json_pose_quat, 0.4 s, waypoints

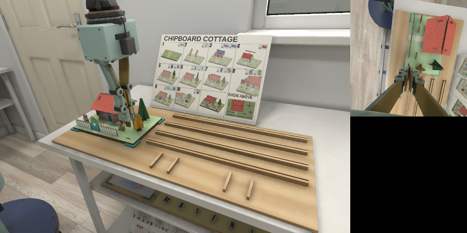R 317 -571 109, 1 -1 -100, 100 0 1, 2. Base. Camera -94 -961 382, 77 43 -47, 46 -89 -6
{"arm": {"position": [0.317, -0.571, 0.109], "rotation": [0.007, 0.708, 0.706, -0.003], "gripper": 0.002}, "base": [0.000, 0.000, 0.000]}

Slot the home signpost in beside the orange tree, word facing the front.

{"arm": {"position": [0.316, -0.562, 0.076], "rotation": [0.001, 0.707, 0.707, -0.003], "gripper": 0.000}}
